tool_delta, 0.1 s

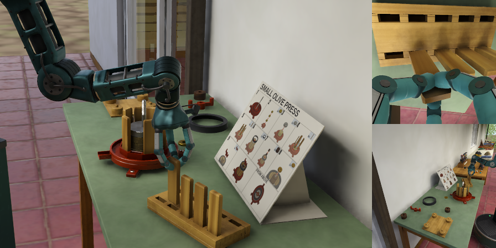R -10 566 1238, 17 97 -20, 18 -23 -96, 5, tips 0 -6 148, 6 4 149, -16 9 152. Base. Camera 723, 1 35 94, 100 -3 0

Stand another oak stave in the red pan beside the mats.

R498486493505498498523t500520485i471483472m539477467 B500500500
